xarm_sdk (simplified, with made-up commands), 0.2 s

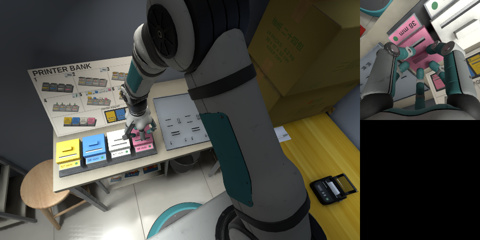R 551 56 96, 0 -1 -100, 98 -21 0, 40, tips 0 -28 147, 31 -10 147, 16 23 147, -16 23 147, -30 -10 147. Base. Camera 148 174 815, 44 -34 -83, -49 -87 10
arm.set_servo_cartesian([550.6, 56.4, 95.5, 179.8, 0.5, 77.9])
arm.set_gripper_position(214)
arm.move_thumb(0.0, -27.6, 146.6)
arm.move_index(31.1, -10.0, 146.7)
arm.move_middle(16.3, 22.9, 146.9)
arm.move_ring(-16.1, 23.0, 146.6)
arm.move_little(-30.4, -9.8, 146.6)
base.move(0.0, 0.0, 0.0)

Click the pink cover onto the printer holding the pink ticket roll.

arm.set_servo_cartesian([550.6, 56.8, 119.1, 179.8, 0.5, 77.9])
arm.set_gripper_position(213)
arm.move_thumb(0.0, -27.3, 146.6)
arm.move_index(28.1, -9.0, 146.8)
arm.move_middle(16.9, 23.4, 146.3)
arm.move_ring(-16.7, 23.4, 145.9)
arm.move_little(-27.4, -8.8, 146.6)
base.move(0.1, 0.1, 0.0)
